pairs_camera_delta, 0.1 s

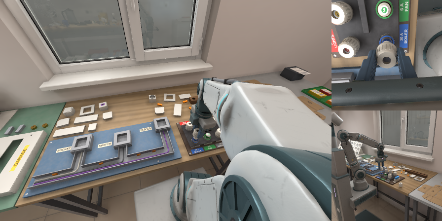R 141 95 539, 0 71 70, 27 67 -69, 32. Base. Camera 550, 0 -71 -70

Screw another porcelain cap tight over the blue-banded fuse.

position x=+0 y=+3 z=+3 rotation rx=+0.3 ry=-15.7 rz=-15.4 grip=-32 | base forward=+0 left=+0 turn_left=+0.0
